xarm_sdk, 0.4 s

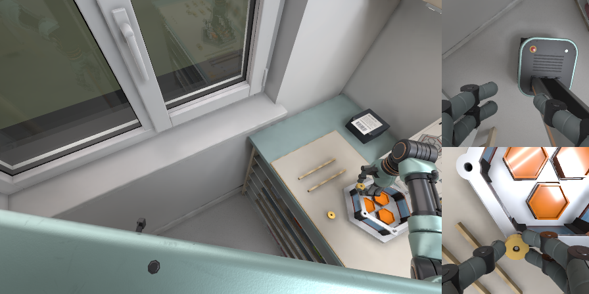R 466 -455 103, 0 0 -100, -100 -7 0, 17, tips 0 -19 145, 12 15 146, -12 17 146. L 131 239 107, 0 0 -100, 0 -100 0, 38, tips 0 28 146, 12 -27 147, -12 -27 147. Base. Camera 119 8 826, 51 8 -86, 15 -99 0
right.set_servo_cartesian([465.6, -454.9, 102.8, 179.9, 0.1, -85.9])
right.set_gripper_position(118)
right.move_thumb(0.0, -18.6, 144.7)
right.move_index(11.5, 14.9, 146.1)
right.move_middle(-11.5, 17.1, 146.2)
left.set_servo_cartesian([131.5, 239.2, 106.8, -179.8, 0.1, 0.0])
left.set_gripper_position(258)
left.move_thumb(0.0, 28.4, 145.7)
left.move_index(11.5, -27.0, 146.6)
left.move_middle(-11.5, -27.0, 146.6)
base.move(0.0, 0.0, 0.0)

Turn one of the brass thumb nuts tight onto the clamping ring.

right.set_servo_cartesian([466.2, -453.1, 106.9, 179.8, 0.2, -83.6])
right.set_gripper_position(25)
right.move_thumb(0.0, -18.1, 144.2)
right.move_index(11.5, 14.4, 145.6)
right.move_middle(-11.5, 16.6, 145.7)
left.set_servo_cartesian([131.3, 239.6, 106.7, -179.9, 0.0, 0.0])
left.move_thumb(0.0, 28.2, 145.6)
left.move_index(11.5, -26.8, 147.0)
left.move_middle(-11.5, -26.8, 147.0)
base.move(0.0, -0.1, 0.0)
